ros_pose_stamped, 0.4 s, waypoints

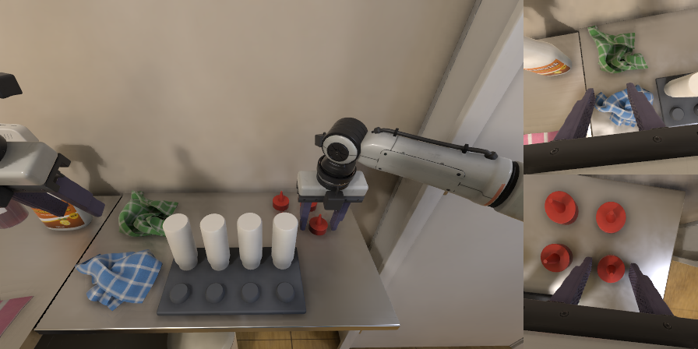R 553 -137 926, 17 0 -98, -1 -100 0, 64. L 453 318 1080, 42 0 -91, 0 -100 0, 55. Base. Head 0 37. Camera 157 0 1378, 80 0 -60, 0 -100 0
right_pose: {position: {x: 0.5531, y: -0.1375, z: 0.9263}, orientation: {x: 0.996, y: -0.003, z: 0.087, w: 0.000}}
right_gripper: {position: 0.0637}
left_pose: {position: {x: 0.4527, y: 0.3180, z: 1.0804}, orientation: {x: 0.976, y: -0.002, z: 0.216, w: 0.001}}
left_gripper: {position: 0.0545}
base: {forward: 0.0000, left: 0.0000, turn_left: 0.000}
head: {pan: 0.001, tilt: 0.648}

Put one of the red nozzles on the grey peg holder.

right_pose: {position: {x: 0.5530, y: -0.1377, z: 0.9268}, orientation: {x: 0.996, y: -0.003, z: 0.087, w: 0.000}}
right_gripper: {position: 0.0597}
left_pose: {position: {x: 0.4528, y: 0.3177, z: 1.0804}, orientation: {x: 0.976, y: -0.002, z: 0.216, w: 0.001}}
base: {forward: -0.0002, left: 0.0000, turn_left: 0.000}
